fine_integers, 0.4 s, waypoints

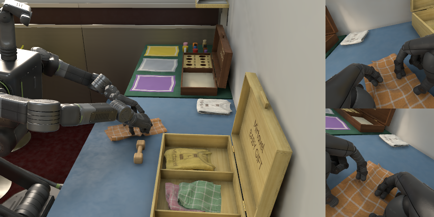R 582 -20 816, -16 32 -93, 82 57 5, 36, tips 16 20 124, 23 70 125, 7 72 125, -10 41 65, -22 40 58. L 544 45 825, 19 -34 -92, -93 -37 -5, 61, tips 15 -9 125, 24 -84 125, 6 -84 126, -9 -41 66, -22 -39 59. Base. Camera 796 -1199 1561, -8 88 -47, 100 8 -1
58229,-2020,81640,-13031,-25072,-3087,3556,1563,2048,12437,2331,7025,12528,666,7183,12484,-1012,4056,6468,-2173,3966,5819,54379,4499,82534,24028,-16512,5314,6052,1485,-881,12468,2407,-8432,12519,650,-8434,12552,-948,-4057,6550,-2171,-3919,5917,0,0,0

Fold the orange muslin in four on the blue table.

58094,-2072,81227,-13026,-25049,-3007,3559,1484,1970,12468,2333,7018,12530,647,7058,12493,-1015,4057,6484,-2145,3968,5821,54302,4607,82084,24172,-16515,5060,6060,1489,-932,12467,2405,-8377,12519,646,-8364,12553,-948,-4059,6556,-2157,-3912,5915,-1,6,0
